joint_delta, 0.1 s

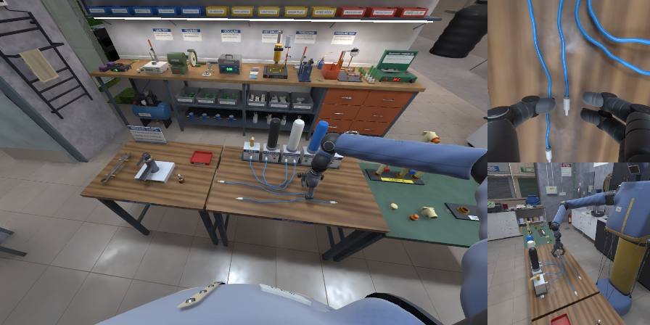R joints 75 53 -100 104 -70 -16 145, 678 -343 41, 2 0 -100, 99 -10 2, 41, tips 0 -32 159, 15 31 160, -15 30 160. Torso joints 844. Base. Camera 136 -5 859, 68 3 -74, 4 -100 -1

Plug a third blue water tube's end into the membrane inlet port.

R494496501484499510502500t500500500i500500500m500500500 B500500500
